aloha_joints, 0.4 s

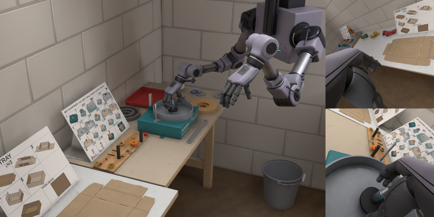R joints -12 32 108 33 -55 0, 431 -391 132, 2 4 -100, 99 17 3, 66, tips 15 6 125, 24 87 125, 5 87 125, -11 40 65, -27 38 59. L joints 54 27 96 28 -112 3, 593 425 527, 0 0 -100, -100 0 0, 96, tips 15 12 123, 26 -105 124, 5 -106 125, -16 -106 122, -40 -102 103. Torso joints 663. Base. Camera 1498 1643 1202, -40 -81 -43, -89 45 -1
[0.936, 0.472, 1.683, 0.490, -1.961, 0.055, 1.00, 0.015, 0.012, 0.123, 0.026, -0.105, 0.124, 0.005, -0.106, 0.125, -0.016, -0.106, 0.122, -0.040, -0.102, 0.103, -0.215, 0.560, 1.889, 0.583, -0.954, 0.002, 0.69, 0.015, 0.006, 0.125, 0.024, 0.087, 0.125, 0.005, 0.087, 0.125, -0.011, 0.040, 0.065, -0.027, 0.038, 0.059, 0.663, 0.000, 0.000, 0.000]

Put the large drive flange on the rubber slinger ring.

[0.936, 0.472, 1.683, 0.490, -1.961, 0.055, 1.00, 0.015, 0.012, 0.123, 0.026, -0.105, 0.124, 0.005, -0.106, 0.125, -0.016, -0.106, 0.122, -0.040, -0.102, 0.103, -0.186, 0.369, 2.058, 0.332, -1.179, 0.113, 0.69, 0.015, 0.006, 0.125, 0.025, 0.087, 0.125, 0.005, 0.087, 0.125, -0.011, 0.040, 0.066, -0.027, 0.037, 0.059, 0.663, 0.000, 0.000, 0.000]
